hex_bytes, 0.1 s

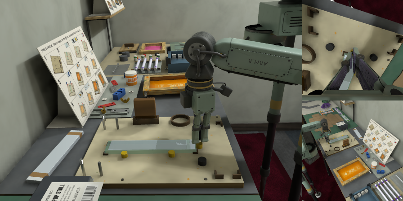R 105 398 605, 0 100 0, 19 0 -98, 0. Base. Camera 454, -3 42 91, 100 7 0

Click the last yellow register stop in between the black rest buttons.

80080081B800800800FF7800800800
